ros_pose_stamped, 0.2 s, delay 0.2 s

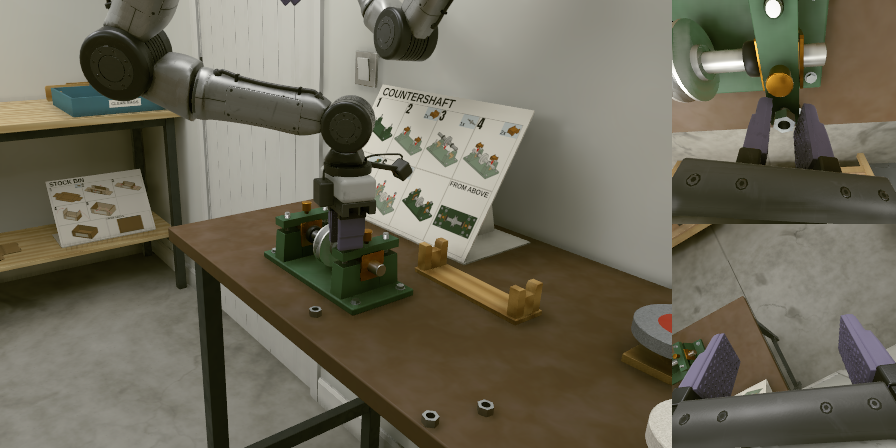R 593 -162 454, 25 72 -64, 94 -34 -1, 94. L 26 84 106, 0 0 -100, -97 25 0, 24. Base. Camera -651 594 437, 76 -55 -34, -58 -81 2
right_pose: {position: {x: 0.5928, y: -0.1621, z: 0.4545}, orientation: {x: -0.742, y: -0.520, z: -0.343, w: 0.247}}
right_gripper: {position: 0.0940}
left_pose: {position: {x: 0.0255, y: 0.0843, z: 0.1064}, orientation: {x: 0.611, y: -0.792, z: 0.001, w: 0.000}}
left_gripper: {position: 0.0241}
base: {forward: 0.0000, left: 0.0000, turn_left: 0.000}

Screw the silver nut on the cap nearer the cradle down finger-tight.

right_pose: {position: {x: 0.5928, y: -0.1620, z: 0.4546}, orientation: {x: -0.743, y: -0.520, z: -0.343, w: 0.247}}
left_pose: {position: {x: 0.0254, y: 0.0839, z: 0.1066}, orientation: {x: 0.873, y: -0.487, z: 0.000, w: 0.001}}
